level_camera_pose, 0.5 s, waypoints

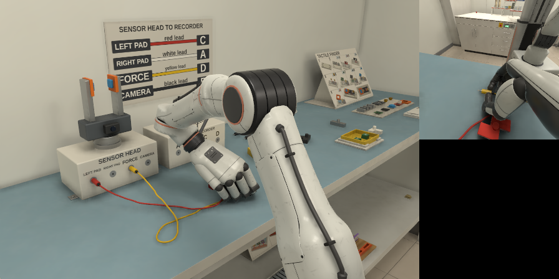R 96 489 895, 41 86 31, 61 0 -79, 0, tips 25 51 154, 26 80 156, 9 62 102, -14 57 91, -30 55 82. Base. Camera 488, 0 35 94, 100 1 0
R524622474541586531561500421000t500500500i500500500m500500500r500500500l500500500 B500500500

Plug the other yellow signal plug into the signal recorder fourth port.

R524622474541586531561500421001t500504499i500496499m500500491r500501492l501502493
